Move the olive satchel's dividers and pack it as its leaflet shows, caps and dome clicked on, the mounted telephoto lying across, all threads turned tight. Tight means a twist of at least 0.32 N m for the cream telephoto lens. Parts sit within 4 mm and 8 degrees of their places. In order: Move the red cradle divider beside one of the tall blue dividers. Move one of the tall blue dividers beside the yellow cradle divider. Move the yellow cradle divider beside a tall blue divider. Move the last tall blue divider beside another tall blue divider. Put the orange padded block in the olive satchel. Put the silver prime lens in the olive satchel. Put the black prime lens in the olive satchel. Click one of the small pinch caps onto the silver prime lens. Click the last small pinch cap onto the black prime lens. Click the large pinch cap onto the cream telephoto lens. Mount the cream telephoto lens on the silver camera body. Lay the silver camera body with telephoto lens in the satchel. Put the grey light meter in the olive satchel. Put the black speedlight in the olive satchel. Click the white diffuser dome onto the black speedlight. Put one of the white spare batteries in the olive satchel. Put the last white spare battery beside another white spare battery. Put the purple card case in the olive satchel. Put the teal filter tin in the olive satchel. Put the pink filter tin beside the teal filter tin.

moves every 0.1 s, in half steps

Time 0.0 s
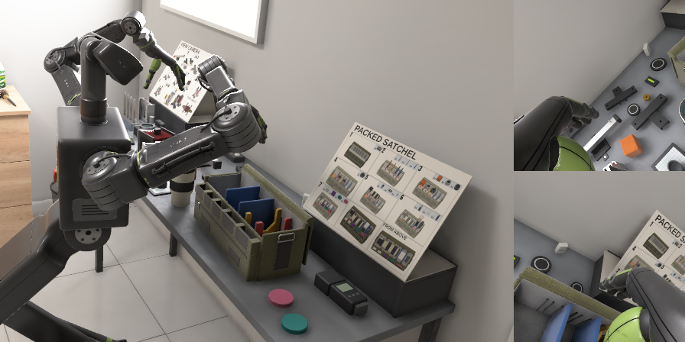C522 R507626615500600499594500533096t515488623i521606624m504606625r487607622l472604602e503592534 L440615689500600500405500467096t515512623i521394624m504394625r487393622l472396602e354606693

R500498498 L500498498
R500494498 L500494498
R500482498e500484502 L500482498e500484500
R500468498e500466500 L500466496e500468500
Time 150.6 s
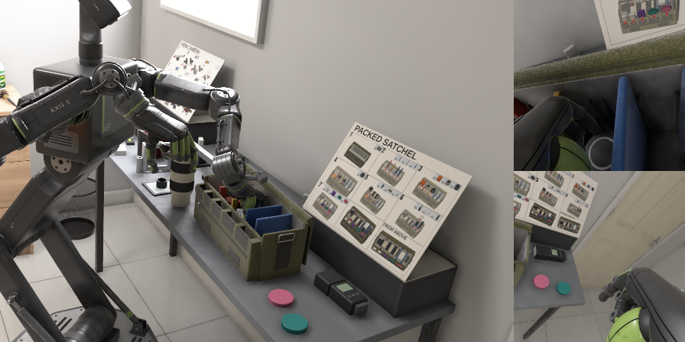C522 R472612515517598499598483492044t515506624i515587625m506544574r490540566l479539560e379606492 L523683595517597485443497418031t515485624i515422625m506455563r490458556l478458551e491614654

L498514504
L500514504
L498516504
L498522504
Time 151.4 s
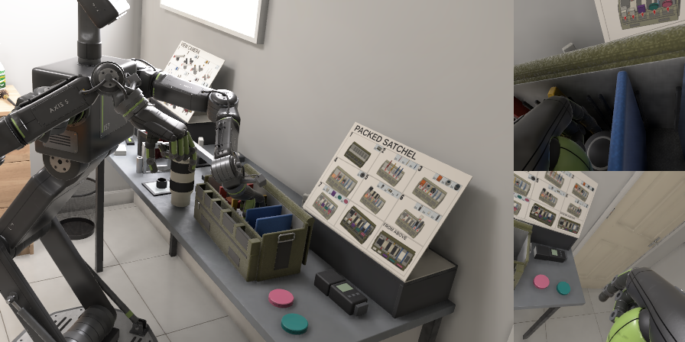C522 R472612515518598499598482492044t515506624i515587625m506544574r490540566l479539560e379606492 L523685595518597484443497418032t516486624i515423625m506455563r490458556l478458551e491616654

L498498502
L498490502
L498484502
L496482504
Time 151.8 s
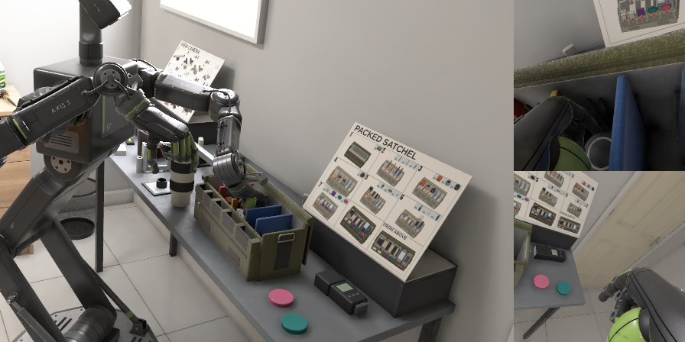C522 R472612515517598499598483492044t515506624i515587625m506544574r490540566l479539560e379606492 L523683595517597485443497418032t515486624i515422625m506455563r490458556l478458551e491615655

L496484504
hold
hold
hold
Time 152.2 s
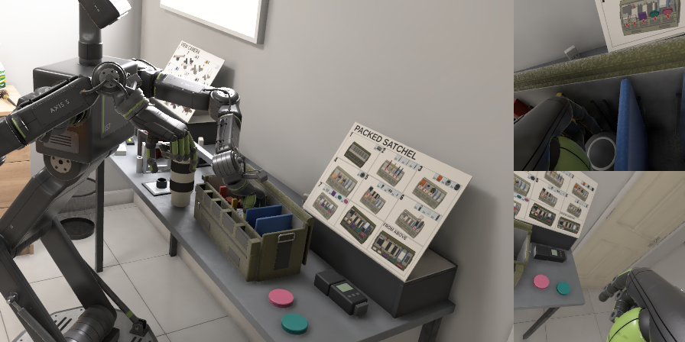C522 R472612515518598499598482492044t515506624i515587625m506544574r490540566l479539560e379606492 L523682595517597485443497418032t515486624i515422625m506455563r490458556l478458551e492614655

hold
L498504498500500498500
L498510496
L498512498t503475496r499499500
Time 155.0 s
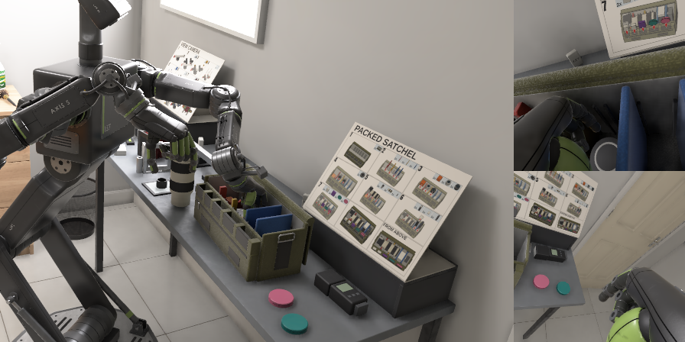C522 R472612515517598499598482492044t515506624i515587625m506544574r490540566l479539560e379607492 L523677594518597485443498418041t515492624i515415625m506457574r490460565l479461559e492612654

L500418500r500500502
L498410500
L498412502
L500418502
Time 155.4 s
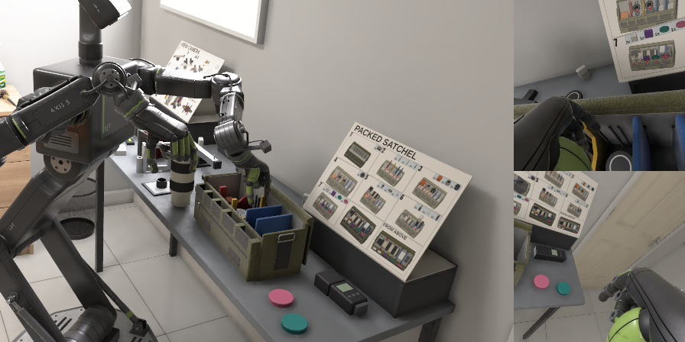C522 R472612515517598499598482492044t515506624i515587625m506544574r490540566l479539560e379606492 L523659594518597485443498418041t515492624i515415625m506456574r490460566l479461559e492602656

L500440502e496464500
L498472502
hold
hold
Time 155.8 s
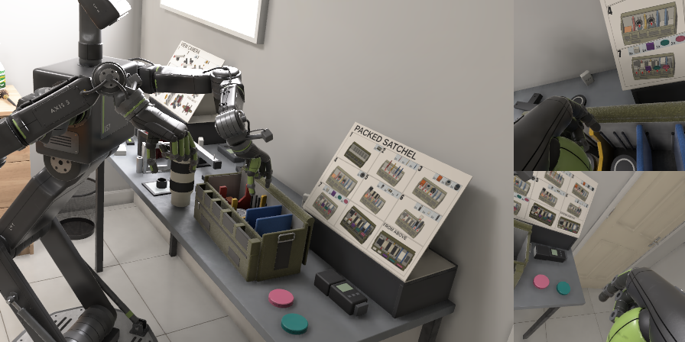C522 R472612515517598499598482492044t515506624i515587625m506544574r490540566l479539560e379607492 L523653594518597486443498418041t515492624i515415625m506456574r490460566l479461559e492597656

L500498504
L500518504
L498552504500500502500
L498580504500500504500
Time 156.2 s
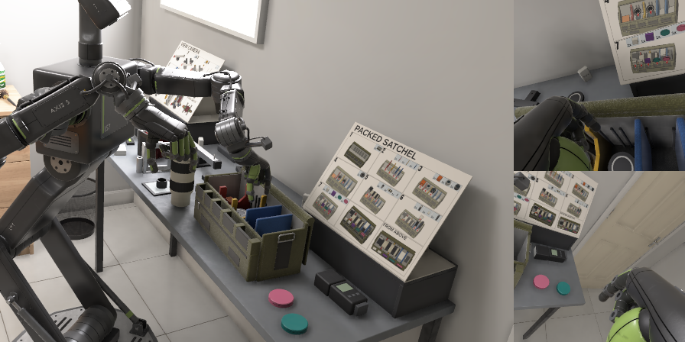C522 R472612515518598499598482492044t515506624i515587625m506544574r490540566l479539560e379607492 L523659594517597486443498418041t515492624i515415625m506456574r490460566l479461559e492600656

L497586506500502504500
L497580506500502504500e499542494
L497568506e497532492
L498554504
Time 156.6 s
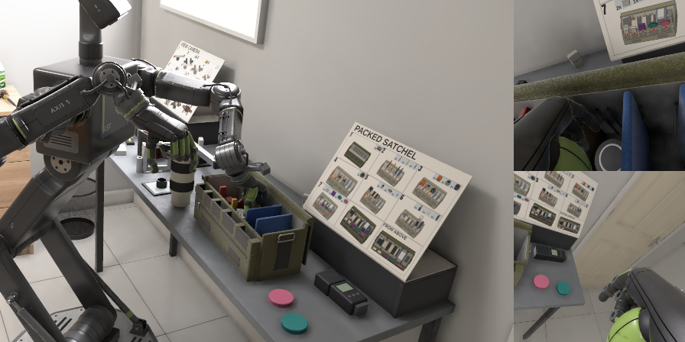C522 R472612515517598499598482492044t515506624i515587625m506544574r490540566l479539560e379606492 L523678595514598485442496418041t515492624i515415625m506456574r490460566l479461559e492610655

L498538502
L498528502
L498522502
L498516504
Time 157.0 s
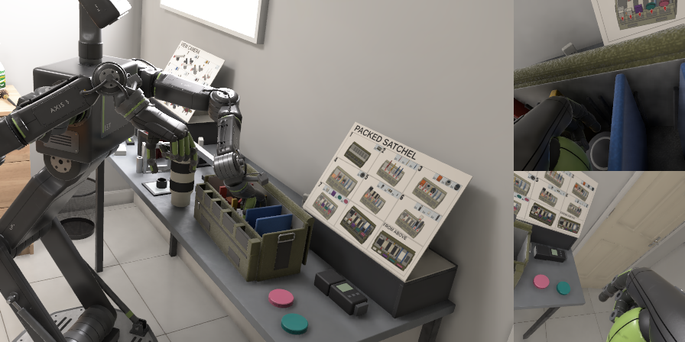C522 R472612515517598499598483492044t515506624i515587625m506544574r490540566l479539560e379606492 L523684595514598485442496418041t515492624i515415625m506456574r490460566l479461559e491614654

hold
hold
hold
Lt500496500i500506500
hold
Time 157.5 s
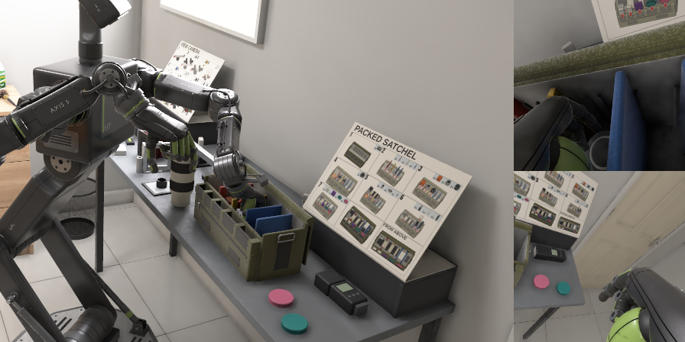C522 R472612515517598499598482492044t515506624i515587625m506544574r490540566l479539560e379606492 L523685595514598485442496418038t515490624i515418625m506456574r490460566l479461559e491615654

Lt500496500
Lt500496500i500505500
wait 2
Lt501488499i501512499m500500497r500499498l500499498
Lt501479497i502520496r500500497l501500497
Lt501477496i502522495m500500497l501500497
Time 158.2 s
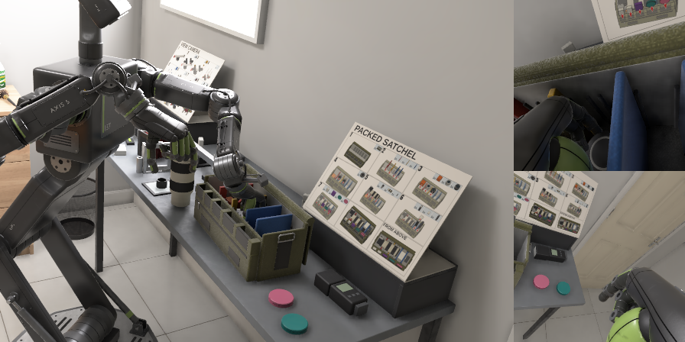C522 R472612515517598499598482492044t515506624i515587625m506544574r490540566l479539560e379606492 L523685595514598485442496418033t515487624i515423625m506456572r490459564l479461558e491615654

Lt501475496i502524495m500500497r500500497l501500497
Lt501475495m500500497r500500497
Lm500500497l500500498
Lm500500497r500500497l500500498
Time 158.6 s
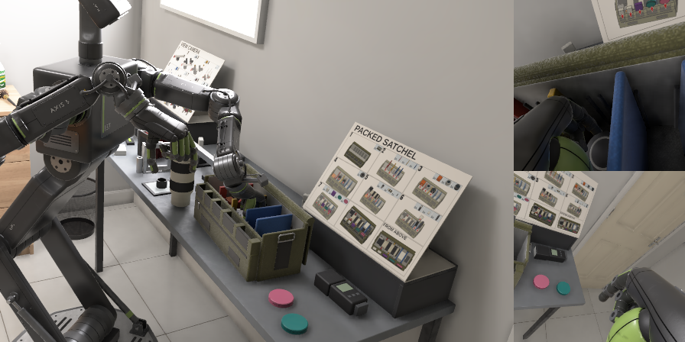C522 R472612515517598499598482492044t515506624i515587625m506544574r490540566l479539560e379606492 L523685595514598485442496418032t515486624i515423625m506456569r490460561l479461555e491615654

L498496502
L498492502m500500497r500499497l500499498
L498492504
L497496506m500500497l500499498
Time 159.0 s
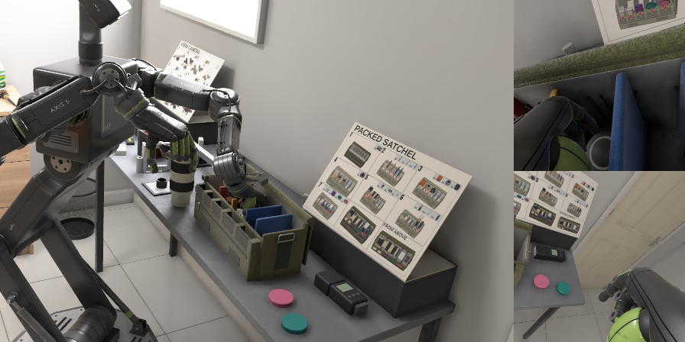C522 R472612515517598499598482492044t515506624i515587625m506544574r490540566l479539560e379606492 L523684595514598485442496418031t515486624i514422625m506456565r490459558l479460552e491614655

L496500506m500499498r500499499
L496504504
L498506504
Lr499499499l500499500
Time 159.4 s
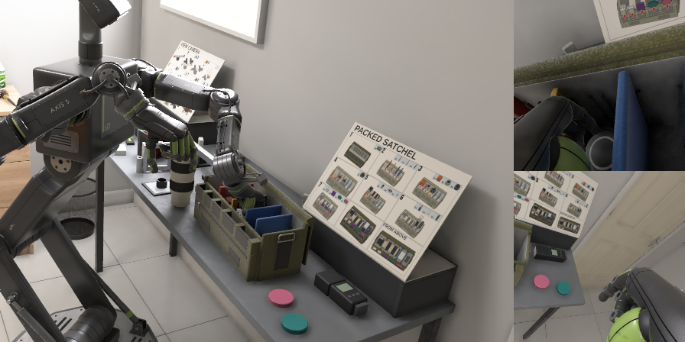C522 R472612515518598499598482492044t515506624i515587625m506544574r490540566l479539560e379606492 L522684595514598485442496418032t515486624i514423625m506455563r490458557l478459551e491615655

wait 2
Lt500488498i501512498
Lt500499500i500500501r501500500l500501500
Lt500502500i500498500
Lt500504500i500496500
